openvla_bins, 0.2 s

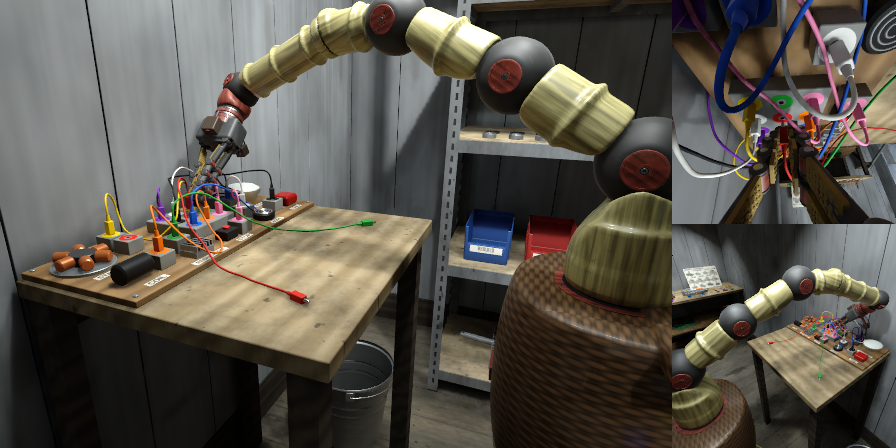R -290 -65 921, -26 88 -40, 92 10 -38, 11. Base. Camera 310, 0 -95 -31

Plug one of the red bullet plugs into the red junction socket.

128 132 130 128 128 128 0 128 128 128
